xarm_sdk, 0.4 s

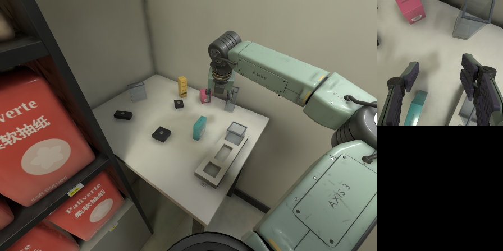R 811 89 125, 38 3 -93, 9 -100 0, 65. Base. Head 18 45. Camera 234 26 531, 68 22 -70, 31 -95 0
arm.set_servo_cartesian([811.2, 89.3, 125.5, 179.8, -22.2, 5.5])
arm.set_gripper_position(458)
base.move(0.0, 0.0, 0.0)
head.move(18.2, 44.5)

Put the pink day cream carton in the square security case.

arm.set_servo_cartesian([884.9, 136.8, 116.8, 179.7, -20.6, 22.4])
head.move(18.3, 44.5)
